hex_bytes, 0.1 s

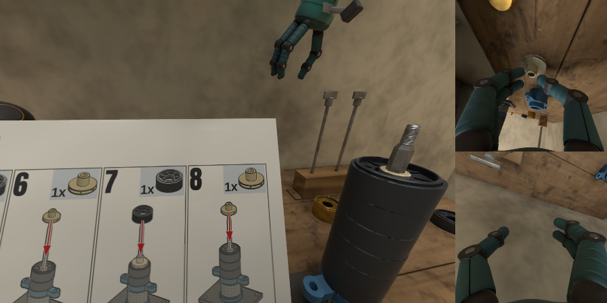R 159 -55 424, -21 92 32, -85 -1 -52, 73, tips 0 -46 145, 12 44 147, -12 44 147. L -257 246 225, 50 86 -12, -10 19 98, 19, tips 0 18 144, 12 -18 146, -12 -19 145. Base. Head -10 20. Camera 280, 0 35 94, 100 0 0

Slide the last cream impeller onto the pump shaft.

8008008008008008006B8800800800800800800800800800805801809800800800DEA800800800800800800800800800800800800800800
